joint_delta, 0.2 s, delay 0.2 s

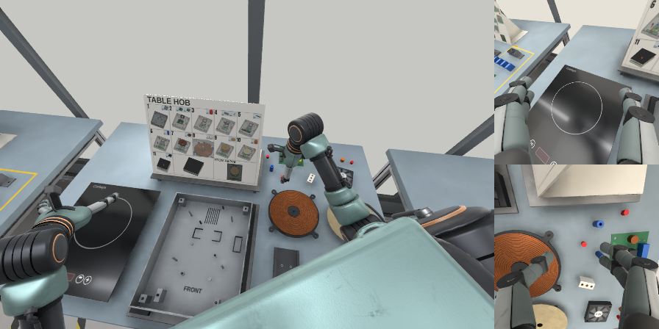R joints 9 23 115 26 -113 41, 464 -315 958, 16 2 -99, 85 -51 13, 69, tips 0 -44 146, 12 43 147, -12 43 147. L joints -6 15 139 0 -80 91, 508 294 1067, 80 13 -59, -2 -97 -24, 126, tips 0 75 145, 12 -74 147, -12 -74 147. Torso joints 782. Base. Head -22 52. Camera 121 -28 1537, 57 -23 -79, -37 -93 0

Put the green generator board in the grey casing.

R574570340556537442501t500500500i500500500m500500500 L500501499501500501500 B500500500
